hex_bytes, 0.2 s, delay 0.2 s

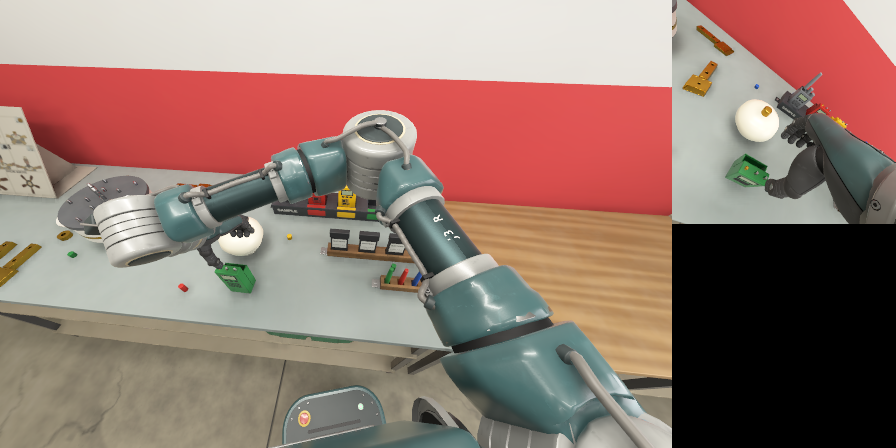R -239 412 276, 1 100 1, 14 -1 99, 67, tips 15 6 125, 21 88 126, 5 87 125, -13 88 122, -28 90 109. Base. Head -9 50. Camera 1380, 0 77 64, 100 0 0

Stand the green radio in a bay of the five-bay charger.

7F880684D8008008004E7800800800800800800800800800800800800800800800800800800800800
